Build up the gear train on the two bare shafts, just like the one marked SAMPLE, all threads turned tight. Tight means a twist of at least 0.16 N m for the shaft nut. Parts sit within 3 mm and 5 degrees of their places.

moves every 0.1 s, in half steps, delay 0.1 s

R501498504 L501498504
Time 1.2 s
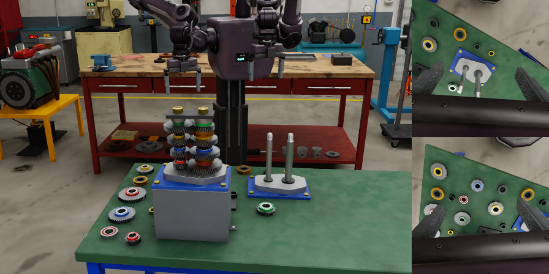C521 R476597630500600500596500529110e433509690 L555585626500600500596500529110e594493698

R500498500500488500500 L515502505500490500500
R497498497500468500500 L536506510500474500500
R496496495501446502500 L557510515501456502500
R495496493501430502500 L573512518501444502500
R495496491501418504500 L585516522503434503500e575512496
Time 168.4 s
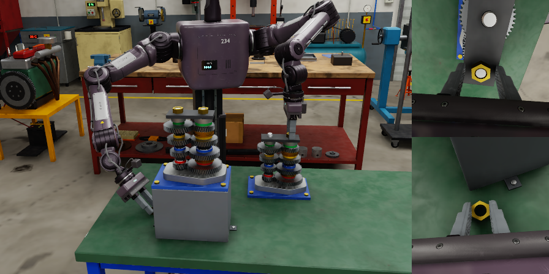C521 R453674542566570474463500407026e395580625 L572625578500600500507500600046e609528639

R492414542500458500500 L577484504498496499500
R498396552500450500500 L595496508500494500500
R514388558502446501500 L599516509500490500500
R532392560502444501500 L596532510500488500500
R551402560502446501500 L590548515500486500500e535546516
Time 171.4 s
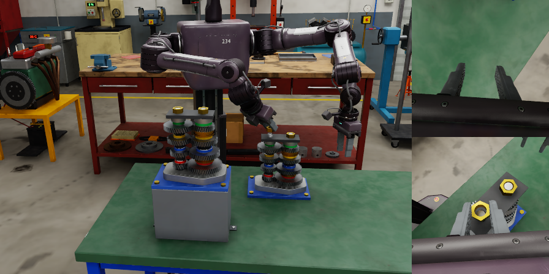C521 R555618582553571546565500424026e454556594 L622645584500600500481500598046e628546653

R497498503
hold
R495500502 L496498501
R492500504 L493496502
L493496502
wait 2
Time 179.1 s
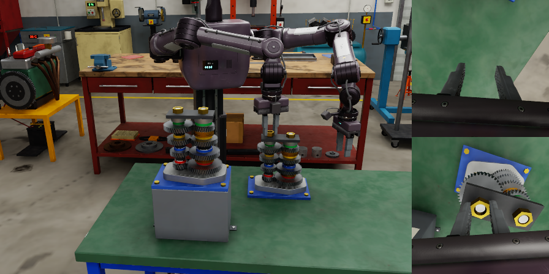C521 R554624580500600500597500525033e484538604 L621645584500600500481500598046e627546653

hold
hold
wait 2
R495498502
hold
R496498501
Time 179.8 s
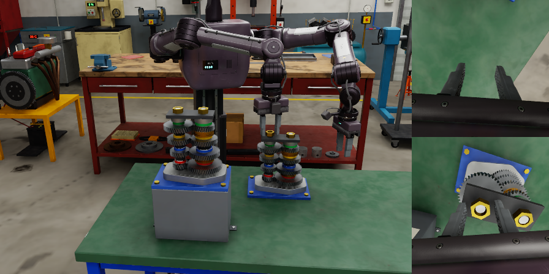C521 R553624580500600500597500525042e484538604 L621645584500600500481500598046e627546653

hold
hold
hold
R497498503500452500500e509484510
R499496504500402500500
R497496503500386500500
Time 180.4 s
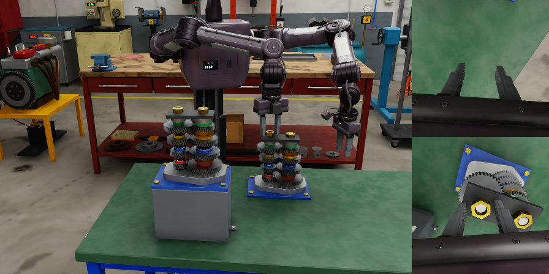C521 R553624580500600500587500549042e485534605 L621645584500600500481500598046e627546653

R496498505500386500500
R497498503500388500500e512472519
R497498501500386500500
R497498501500386500500
R497498503500386500500e508496507
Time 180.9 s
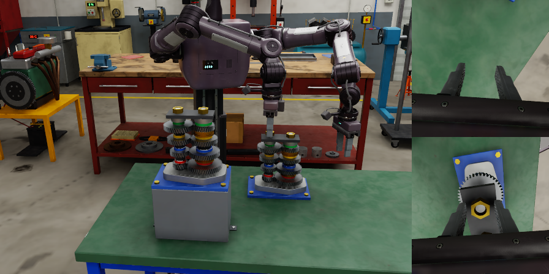C521 R554623580500600500497500600042e487527610 L621645584500600500481500598046e627546653

R497498503500386500500e504504501
R497498501500388500500e506504502
R497498501500388500500e508504503
R497498503500386500500e504506499
R497500503500386500500e504504501
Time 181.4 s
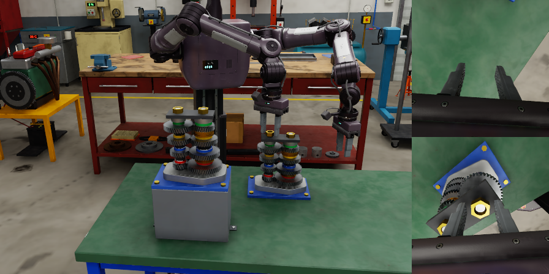C521 R554623580500600500410500544042e487526610 L621645584500600500481500598046e627546653

R497500503500386500500e506504502
R497498501500386500500e506504502
R497498501500386500500e506504502
R497498501500386500500e506504502
R497498503500386500500e504506499
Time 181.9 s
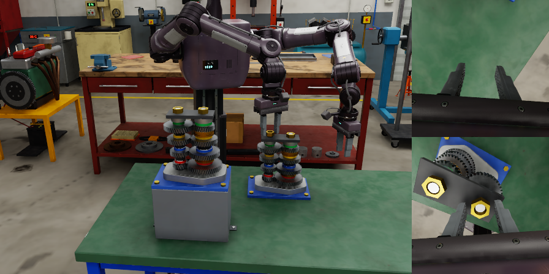C521 R554623580500600500420500441042e487526610 L621645584500600500481500598046e627546653

R497498503500386500500e504506499
R495500502500388500500e504506499
R497500501500386500500e506504502
R497498501500386500460e508502503
R497498503500386500460e506506500
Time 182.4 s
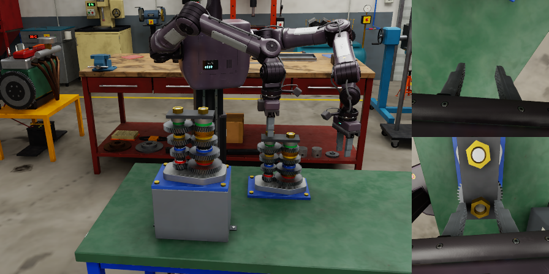C521 R554623580500600500516500401042e487526610 L621645584500600500481500598046e627546653

R497500503500394500460e506504502
R497500503500434500500
R495498502500478500472
R497498503
hold
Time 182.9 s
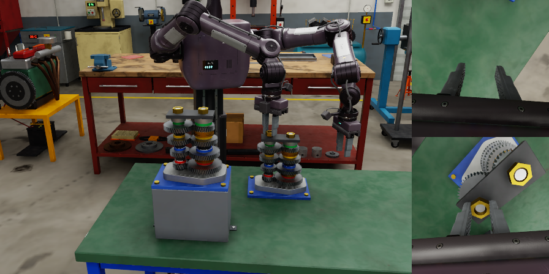C521 R554623580500600500570500429026e487525611 L621645584500600500481500598046e627546653

hold
hold
R497498503500548500500
R497498503500598500500
R497498503500614500500
R497498503500614500500
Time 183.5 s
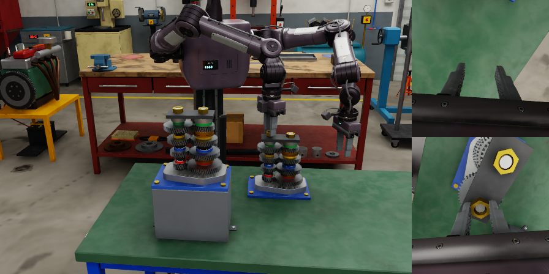C521 R554623580500600500520500402026e486530608 L621645584500600500481500598046e627546653

R497498503500614500500
R497498503500614500500e501528490
R497498503498614499500e504518495
R497498503498614499500e504510499
R497498503498614499500e507500505
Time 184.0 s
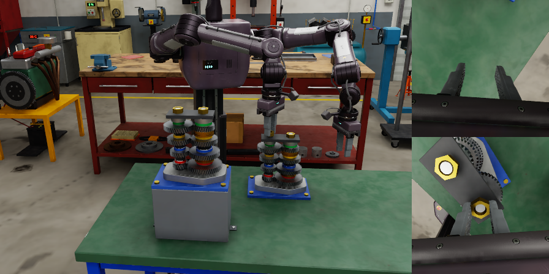C521 R554624580500600500422500437026e485535605 L621645584500600500480500598046e628546653

R497498503498614499500e507500505
R497498503498614499500e506502502
R497498503498614499500e506504502
R497498503498614499500e506504502
R497498503498614499500e507498505
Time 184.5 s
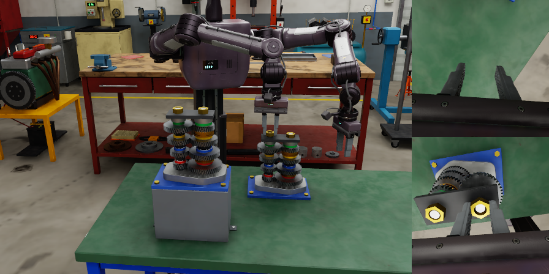C521 R554624580500600500408500540026e485535605 L621645584500600500481500598046e628546653

R497498503498614499500e508502503
R495498502498614499500e506508500
R495498502498614499500e506508500
R495498502498614499500e508502503
R495498502498614499500e508502503
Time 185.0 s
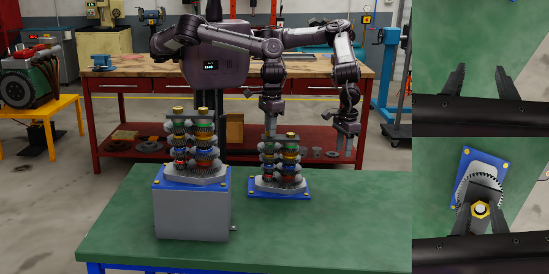C521 R554624580500600500493500600026e484535605 L621645584500600500481500598046e628546653

R495498502498614499500e508502503
R497498503498614499500e508504503
R497498503498614499500e508504503
R497498503498614499500e504510499
R497498503498606499516
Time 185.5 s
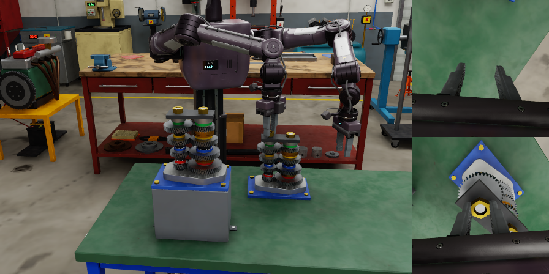C521 R554624580500600500585500552026e484536605 L621645584500600500481500598046e628546653

R497498503500566500500
R497498503500522500500
hold
hold
hold
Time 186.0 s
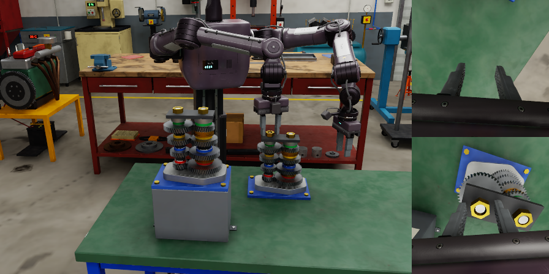C521 R554624581500600500597500525042e484538604 L621645584500600500480500598046e627546653

R496498501
hold
hold
hold
R497498503500452500500
R497500503500404500500e511480512
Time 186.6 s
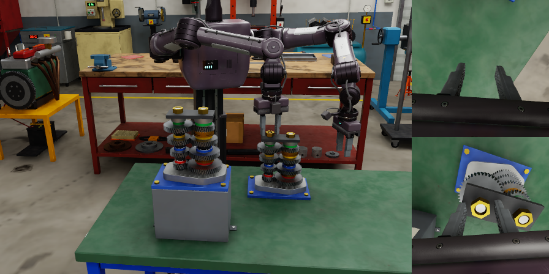C521 R553624580500600500592500539042e484537604 L621645584500600500481500598046e627546653

R497500503500388500500
R497498503500386500500e511472517
R497498503500386500500
R497498501500386500500
R497498501500386500500
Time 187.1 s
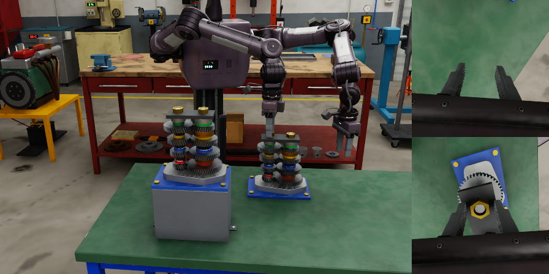C521 R554624580500600500508500600042e486529608 L621645584500600500481500598046e627546653

R497498503500388500500e508486513
R497498503500388500500e506496506
R496498501500386500500e506504502
R497498501500386500500e504508499
R497498503500386500500e504506499
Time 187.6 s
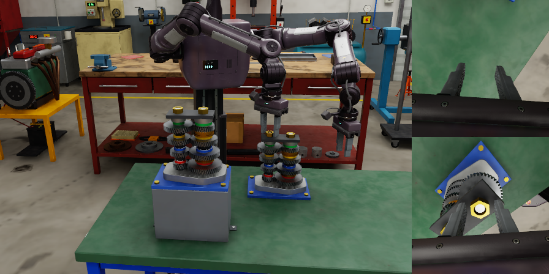C521 R553624580500600500416500554042e487527610 L621645584500600500481500598046e627546653

R497498503500386500500e504504501
R497500501500386500500e506504502
R497500501500386500500e506504502
R497498503500386500500e504504501
R497498503500386500500e504506499
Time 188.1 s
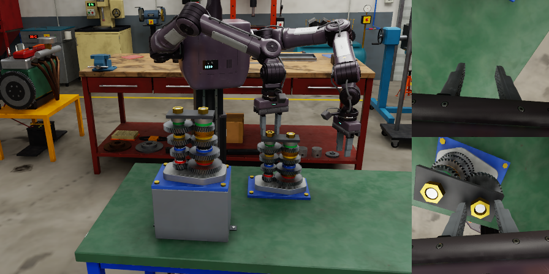C521 R553624581500600500414500450042e487526610 L621645584500600500481500598046e627546653

R497498501500386500500e504506499
R497498503500386500500e506504502
R497498503500386500500e506502502
R497498501500386500500e506502502
R497500501500386500460e506506500
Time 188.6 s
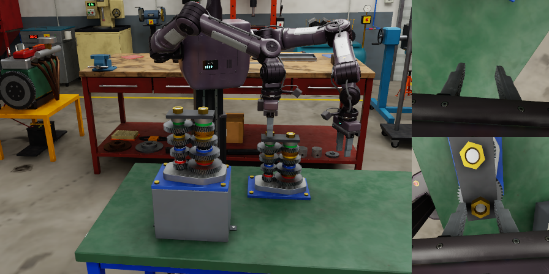C521 R554623580500600500505500400042e486526610 L621645584500600500481500598046e627546653

R497500503500386500460e506508500
R495498502500394500460e506506500
R497498503500434500500
R497498503
R497498503500498500471
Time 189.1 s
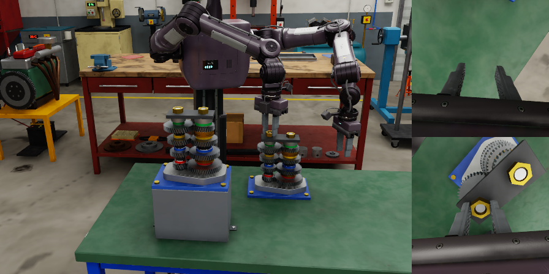C521 R554624580500600500570500429026e486526610 L621645584500600500481500598046e627546653

hold
R497498503500500500500
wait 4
R497500503500548500500
R497500503500598500500
R497500503500614500500
R497500503500614500500
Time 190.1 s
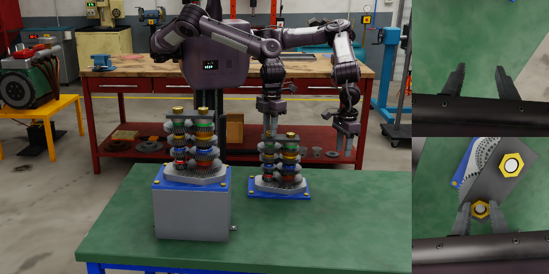C521 R554624580500600500530500405026e485530607 L621645584500600500481500598046e627546653

R497500503500614500500
R497500503501616498500e501522492
R497500503501614498500e503512497
R497500503500614500500e506510500
R497500503500614500500e504506501
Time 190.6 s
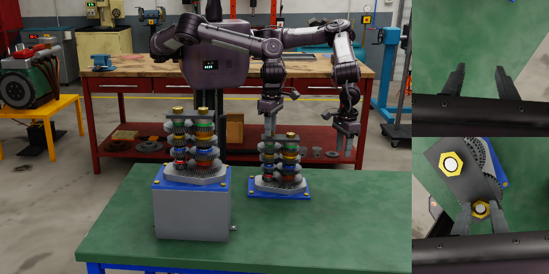C521 R554624580500600500429500429026e485535605 L621645584500600500481500598046e627546653

R497500503498614499500e506504502
R497500503498614499500e506502502
R497500503498614499500e504504501
R497500503498614499500e506510500
R497500503498614499500e504506501
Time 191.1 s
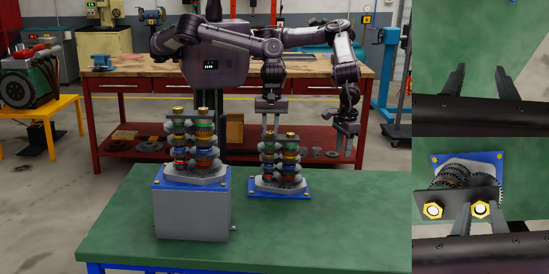C521 R554624580500600500405500530026e485535605 L621645584500600500481500598046e627546653

R495500502498614499500e505498504
R495500502498614499500e506502502
R495500502498614499500e506506500
R495500502498614499500e506504502
R497500503498614499500e508504503
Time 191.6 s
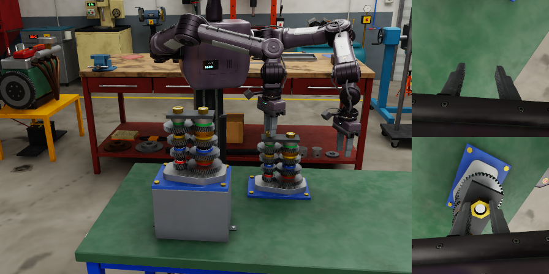C521 R554624580500600500482500598026e485535605 L621645584500600500480500598046e628546653

R497500503498614499500e508502503
R497500503498614499500e506504502
R495500502498614499500e504504501
R495500502498614499500
R495500502498606499516
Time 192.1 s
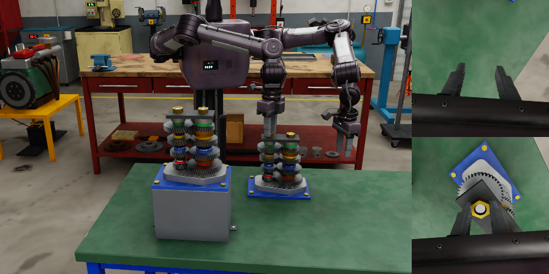C521 R554624580500600500579500561026e484536604 L621645584500600500481500598046e627546653

R495500502500566500500
hold
hold
R497498503500500500500
hold
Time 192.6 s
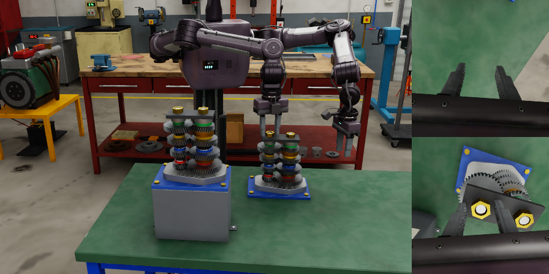C521 R553624581500600500597500525042e484539603 L621645584500600500481500598046e627546653

hold
R497498501
hold
hold
R497498503498452499500e508488507
R497498503498404499500
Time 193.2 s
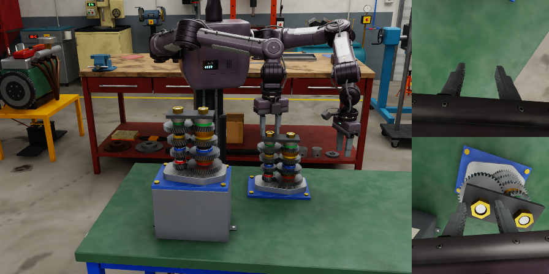C521 R553624580500600500592500539042e484537604 L621645584500600500481500598046e627546653

R497498501500388500500e511470517
R497498501500386500500
R497498501500386500500
R497500503500386500500
R495498502500386500500
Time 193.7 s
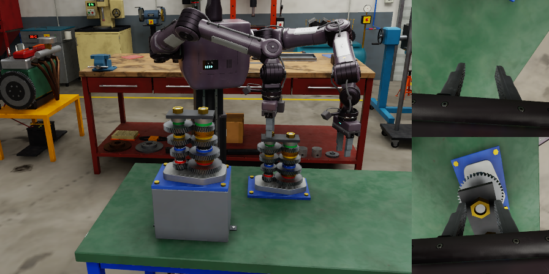C521 R554624580500600500519500598042e485531607 L621645584500600500481500598046e627546653

R495498502500386500500
R497498503500386500500e511494510
R497498503500386500500e508504503
R497498501500386500500e507510498
R497498501500386500500e507510498
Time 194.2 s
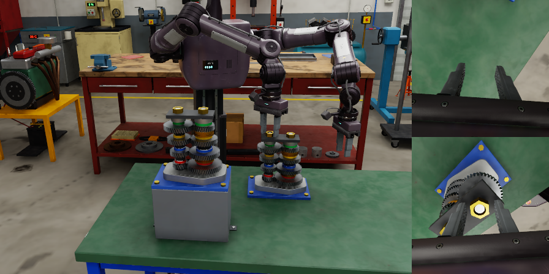C521 R553624580500600500415500553042e486527610 L621645584500600500481500598046e627546653

R497500503500386500500e506506500
R497498503498386499500e508502503
R497498503498386499500e508502503
R497498503500386500500e506508500
R497498501500386500500e506508500
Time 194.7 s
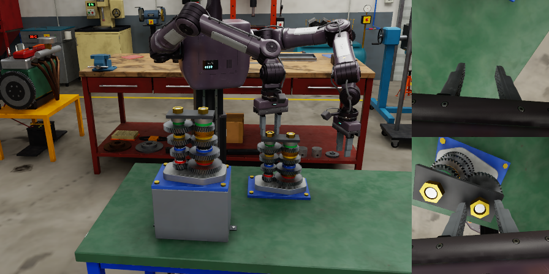C521 R553624581500600500414500449042e486527610 L621645584500600500481500598046e627546653

R497498501500386500500e508504503
R497498501500386500500e508502503
R497500503500386500500e508502503
R497500503500386500500e506506500
R497498503500386500460e506508500
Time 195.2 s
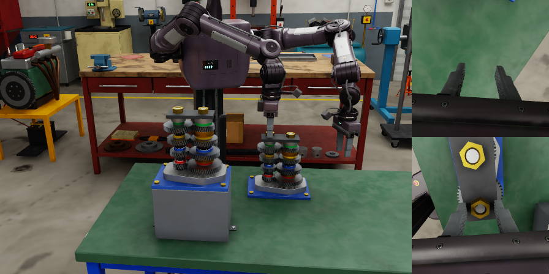C521 R554624581500600500506500400042e487526610 L621645584500600500481500598046e627546653

R497498501500386500460e506506500
R497498501500394500460e506506500
R495498502500434500500
R495500502500478500465
hold
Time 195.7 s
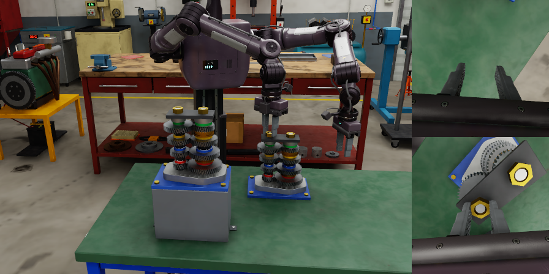C521 R554624580500600500571500430026e486526610 L621645584500600500481500598046e627546653

hold
hold
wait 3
R497498503500550500500
R497498503500598500500
R497498503500614500500
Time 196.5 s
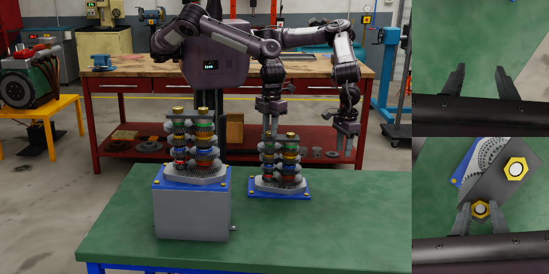C521 R554624580500600500540500409026e486529608 L621645584500600500481500598046e627546653

R497498503500614500500
R497498503500614500500
R497498503500616500500e503526492
R497498503498616499500e504510499
R495498502498616499500e508502503
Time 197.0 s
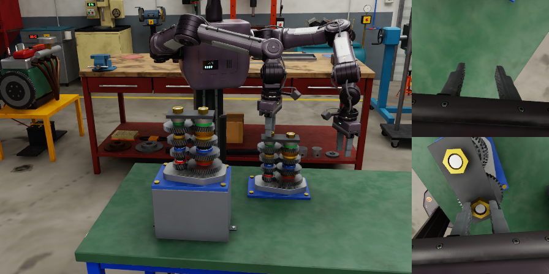C521 R554624580500600500437500423026e484535605 L621645584500600500481500598046e627546653

R495498502500616500500e508504503
R495498502500616500500e508504503
R495498502498616499500e508502503
R495498502498614499500e508504503
R495498502500614500500e508504503
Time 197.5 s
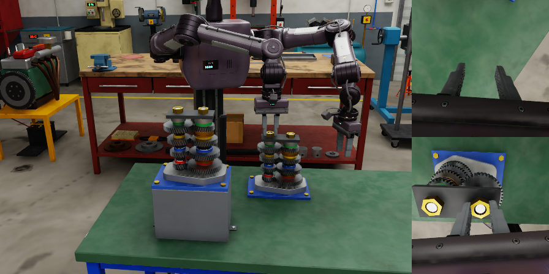C521 R554624580500600500402500522026e484535605 L621645584500600500480500598046e627546653

R495498502500616500500e508504503
R495498502500616500500e508504503
R495498502500616500500e507500505
R495498502498616499500e508504503
R495498502498616499500e508508501
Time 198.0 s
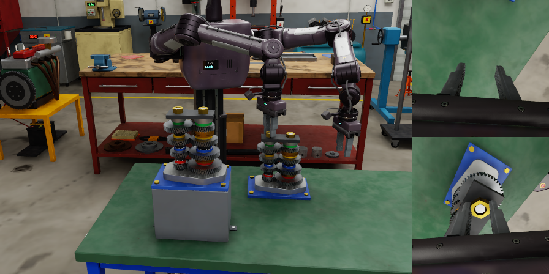C521 R554624580500600500465500594026e485535605 L621645584500600500480500598046e627546653

R495498502498616499500e506504502
R495498502498616499500e508502503
R495498502498616499500e508502503
R495498502498616499500e506508500
R495498502498616499500
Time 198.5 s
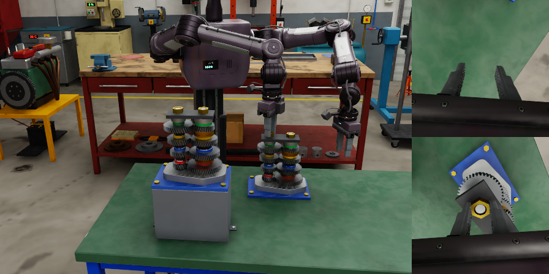C521 R554624580500600500576500565026e484536605 L621645584500600500481500598046e627546653

R495498502498608499516
R495498502500566500500
R495498502500522500500
hold
hold
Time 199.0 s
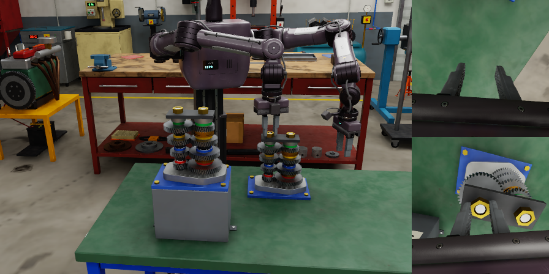C521 R553624580500600500598500519036e484540603 L621645584500600500481500598046e627546653

hold
hold
hold
hold
R499500504500452500500e509486510
R499500504500404500500
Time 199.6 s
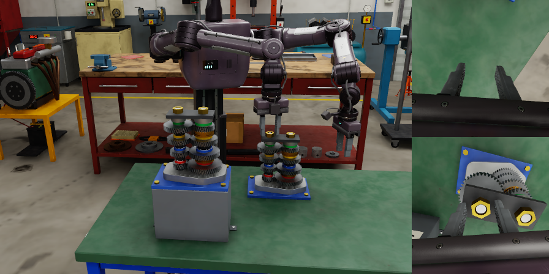C521 R553624580500600500597500524042e484538604 L621645584500600500481500598046e627546653

R497498503500388500500
R497498501500386500500e509472516
R497498501500386500500
R497498503500386500500
R497498503500386500500
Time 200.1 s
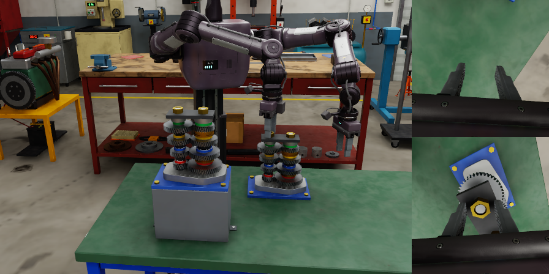C521 R554624580500600500525500597042e486530607 L621645584500600500481500598046e627546653

R497498501500386500500
R497498503500388500500e510494508
R497498503500388500500e506504502
R496500501500386500500e506504502
R496500501500386500500e506502502
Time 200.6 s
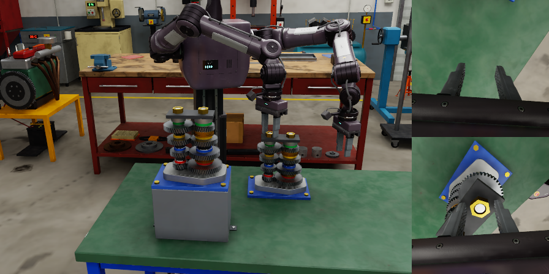C521 R554624580500600500426500567042e487527609 L621645584500600500480500598046e627546653

R497498503500386500500e506502502
R499498504500386500500e508504503
R499498504500388500500e506508500
R497498501500386500500e504506499
R496498501500386500500e506506500
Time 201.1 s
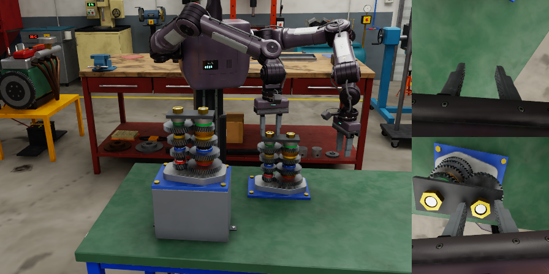C521 R554624581500600500406500466042e487527609 L621645584500600500481500598046e627546653

R496498501500386500500e506504502
R497498503500386500500e506504502
R497498503500386500500e506504502
R497498503500386500500e506506500
R497500503500386500460e506506500
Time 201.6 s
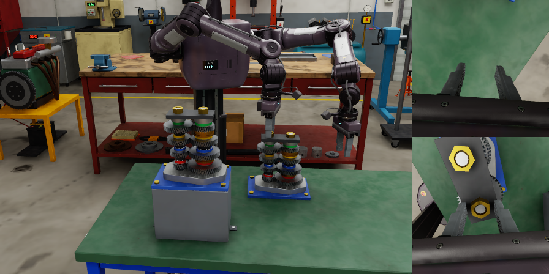C521 R554624580500600500487500401042e487527610 L621645584500600500481500598046e627546653

R497500501500386500460e508504503
R497498501500394500460e506506500
R497498503500434500500
hold
R497498503500498500469
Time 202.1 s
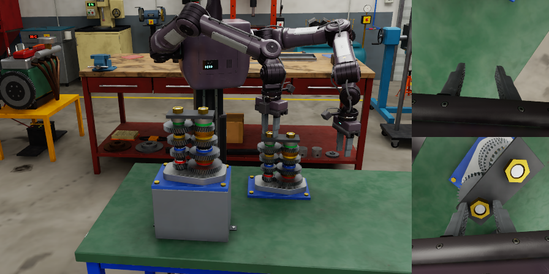C521 R554624580500600500565500424027e487527610 L621645584500600500481500598046e627546653

hold
hold
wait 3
R497498501500546500500
R497498501500592500500
R497498503500608500500
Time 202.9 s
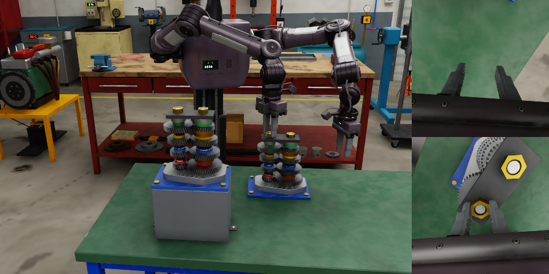C521 R554624580500600500536500407026e486529608 L621645584500600500481500598046e627546653

R497498503500610500500
R497498503500610500500
R497498503498610499500e503524492
R497498503498610499500e504510499
R497498503499608497500e506506500
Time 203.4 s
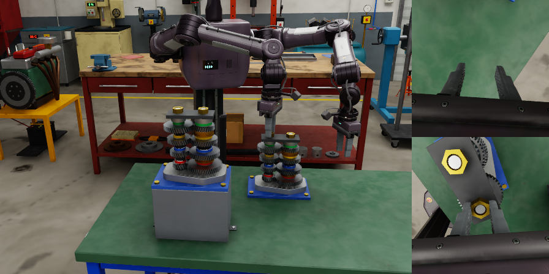C521 R554624580500600500445500417026e485535605 L621645584500600500481500598046e627546653

R497498503498608499500e506504502
R497498503498610499500e508502503
R497498503498610499500e508502503
R497498503498608499500e508504503
R497498503498610499500e506504502
